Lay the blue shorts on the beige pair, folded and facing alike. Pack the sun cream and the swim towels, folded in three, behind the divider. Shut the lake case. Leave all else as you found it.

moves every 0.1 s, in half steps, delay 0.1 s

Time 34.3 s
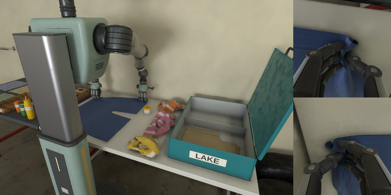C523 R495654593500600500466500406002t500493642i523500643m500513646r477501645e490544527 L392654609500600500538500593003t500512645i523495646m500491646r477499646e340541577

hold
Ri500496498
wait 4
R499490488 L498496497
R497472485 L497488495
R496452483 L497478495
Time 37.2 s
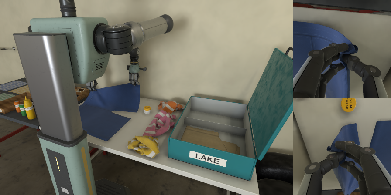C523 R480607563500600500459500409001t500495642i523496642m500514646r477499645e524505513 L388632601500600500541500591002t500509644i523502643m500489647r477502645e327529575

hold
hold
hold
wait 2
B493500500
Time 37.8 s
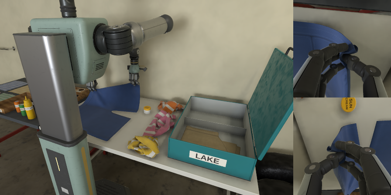C523 R480607563500600500459500409001t500495642i523496642m500514646r477499645e524505513 L388632601500600500541500591002t500509644i523502643m500489647r477502645e327530575

B481500500
B467500500
L495492489 B455500500
B445500500
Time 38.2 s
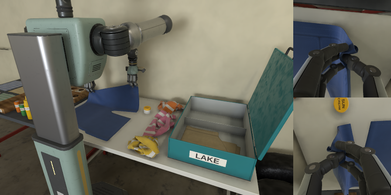C523 R476608555500600499459499409001t500495642i523496642m500514646r477499645e521505506 L384633593500600499541501591002t500509644i523503643m500489647r477502645e324529568

B440500499
B441500499
B444500500
B453500500
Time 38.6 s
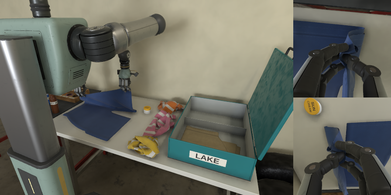C523 R465607530500600500459500409001t500495642i523496642m500514646r477499645e510505483 L372632567500600500541500591002t500509644i523503643m500489647r477502645e313529545

B462500500
B475500500
B489500500
hold
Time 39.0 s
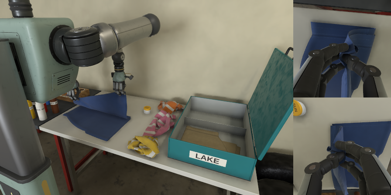C523 R458607517500600500459500409001t500495642i523496642m500514646r477499645e503505468 L366632554500600500541500591002t500509644i523503643m500489647r477502645e307530529

hold
hold
hold
hold
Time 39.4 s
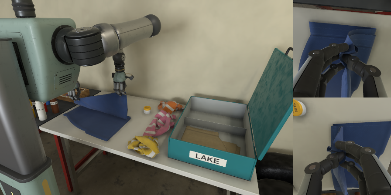C523 R459608518500600500459500409001t500495642i523496642m500514646r477499645e503505467 L367633556500600499541501591002t500509644i523503643m500489647r477502645e306530529

hold
hold
hold
hold
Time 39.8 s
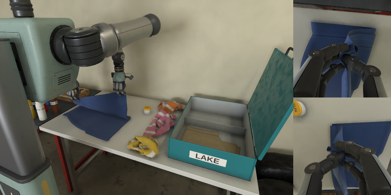C523 R459607517500600500459500409001t500495642i523496642m500514646r477499645e503505467 L366632555500600500541500591002t500509644i523503643m500489647r477502645e306529529

L500498497
hold
hold
hold
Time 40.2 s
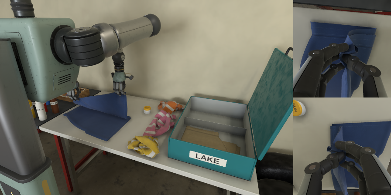C523 R459607517500600500459500409001t500495642i523496642m500514646r477499645e503505467 L366632555500600500541500591002t500509644i523503643m500489647r477502645e306529529

hold
hold
hold
hold
R494506485504500499500 L498500494503500498500
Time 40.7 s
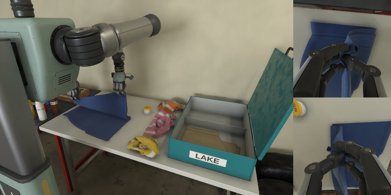C523 R459608517500600500459500409001t500495642i523496642m500514646r477499645e503505467 L367632555500600500541500591002t500509644i523503643m500489647r477502645e306529529

R487516470508502497500 L496502491508502497500
R481522459509504496500 L494506487509502496500
R478526454511502495500 L494508487511502495500
R477530450512502496500 L495508486511502495500
